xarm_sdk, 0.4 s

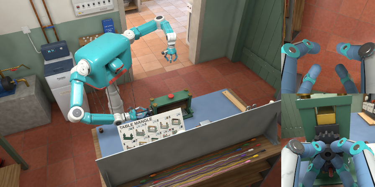R 495 -146 146, 60 80 -2, 51 -40 -76, 15, tips 0 -14 122, 14 0 122, 0 14 122, -14 0 121. L 398 373 263, 0 0 -100, -90 -44 0, 35, tips 0 24 123, 24 0 123, 0 -25 123, -24 0 123. Base. Camera 1164 -958 1292, -48 56 -67, 80 59 -8
right.set_servo_cartesian([495.4, -146.2, 146.0, -91.2, -40.4, -36.4])
right.set_gripper_position(99)
right.move_thumb(0.0, -14.2, 121.6)
right.move_index(13.7, 0.0, 121.8)
right.move_middle(0.0, 13.9, 121.8)
right.move_ring(-14.4, 0.0, 121.5)
left.set_servo_cartesian([398.2, 372.8, 262.5, 179.9, 0.3, -63.8])
left.set_gripper_position(239)
left.move_thumb(0.0, 24.3, 122.8)
left.move_index(24.1, 0.0, 122.7)
left.move_middle(0.0, -24.5, 122.8)
left.move_ring(-24.3, 0.0, 122.8)
base.move(0.0, 0.0, 0.0)

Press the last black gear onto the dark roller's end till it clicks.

right.set_servo_cartesian([500.3, -139.3, 146.5, -91.1, -40.4, -36.5])
right.set_gripper_position(0)
right.move_thumb(0.0, -0.7, 114.3)
right.move_index(-7.3, 0.0, 108.9)
right.move_middle(0.0, -6.8, 109.0)
right.move_ring(5.6, 0.0, 109.5)
left.set_servo_cartesian([397.4, 372.8, 262.8, 179.9, 0.2, -63.8])
left.set_gripper_position(241)
left.move_thumb(0.0, 23.6, 122.8)
left.move_index(24.5, 0.0, 122.6)
left.move_middle(0.0, -24.7, 122.8)
left.move_ring(-24.4, 0.0, 122.7)
base.move(-0.1, 0.0, 0.0)
